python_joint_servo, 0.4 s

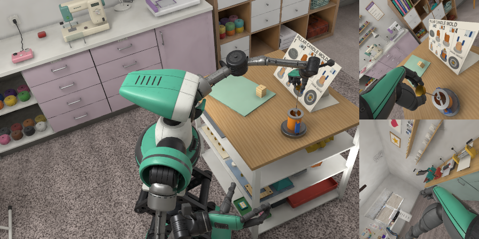R joints -1 39 68 136 -83 68 -97, 352 -363 513, 53 85 9, 85 -52 -4, 96, tips 15 -12 123, 21 106 124, 4 106 125, -13 107 122, -28 104 102. L joints 118 40 -113 57 77 -114 122, 564 437 299, 0 1 -100, 43 -90 -1, 22, tips 15 -26 124, 24 -63 126, 6 -64 125, -10 -43 56, -22 -42 51. Torso joints 259. Base. Camera 368 -942 1369, -23 71 -67, 97 18 -14
right.servo_j([-0.018, 0.680, 1.179, 2.369, -1.450, 1.180, -1.690])
right.gripper.move(0.096)
right.move_thumb(0.015, -0.012, 0.123)
right.move_index(0.021, 0.106, 0.124)
right.move_middle(0.004, 0.106, 0.125)
right.move_ring(-0.013, 0.107, 0.122)
right.move_little(-0.028, 0.104, 0.102)
left.servo_j([2.052, 0.698, -1.970, 0.998, 1.350, -1.988, 2.137])
left.gripper.move(0.022)
left.move_thumb(0.015, -0.026, 0.124)
left.move_index(0.024, -0.063, 0.126)
left.move_middle(0.006, -0.064, 0.125)
left.move_ring(-0.010, -0.043, 0.056)
left.move_little(-0.022, -0.042, 0.051)
torso.move(0.259)
base.move(0.000, 0.000, 0.000)

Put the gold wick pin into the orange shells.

left.servo_j([2.037, 0.707, -1.967, 1.013, 1.347, -1.978, 2.152])
left.gripper.move(0.007)
left.move_thumb(0.017, -0.044, 0.119)
left.move_index(0.022, -0.052, 0.122)
left.move_middle(0.006, -0.056, 0.122)
left.move_ring(-0.010, -0.044, 0.055)
left.move_little(-0.021, -0.042, 0.051)
